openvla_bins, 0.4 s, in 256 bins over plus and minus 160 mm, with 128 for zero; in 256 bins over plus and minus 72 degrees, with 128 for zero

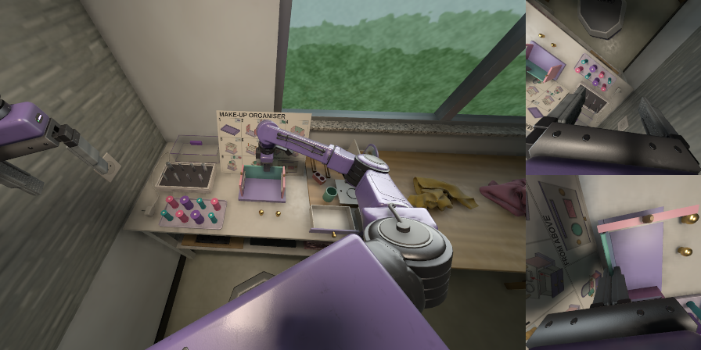R 18 -32 790, 0 58 82, -6 82 -57, 5. L -355 0 320, 0 58 81, -90 35 -25, 94. Base. Head -26 54. Camera 729, 0 -58 -81

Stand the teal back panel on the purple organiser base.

129 127 126 128 127 128 76 128 128 128 128 128 128 255 128 128 128 128 128
